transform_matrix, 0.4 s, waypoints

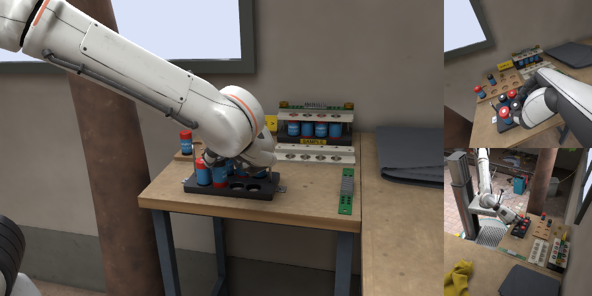R 424 -314 83, 51 52 -69, 69 -72 -3, 13, tips 22 42 176, 22 89 178, 10 63 89, -14 61 79, -31 60 72. Base. Camera -345 -410 438, 91 11 -39, 9 -99 -7
matrix: 0.514 0.693 0.505 0.424 0.462 -0.720 0.517 -0.314 0.723 -0.032 -0.691 0.083; gripper: 0.013; thumb: 0.022 0.042 0.176; index: 0.022 0.089 0.178; middle: 0.010 0.063 0.089; ring: -0.014 0.061 0.079; little: -0.031 0.060 0.072
base: 0.000 0.000 0.000

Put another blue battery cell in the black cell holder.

matrix: 0.514 0.693 0.505 0.424 0.462 -0.720 0.518 -0.314 0.723 -0.033 -0.691 0.076; gripper: 0.000; thumb: 0.024 0.061 0.171; index: 0.025 0.070 0.172; middle: 0.009 0.063 0.090; ring: -0.015 0.061 0.079; little: -0.030 0.059 0.073
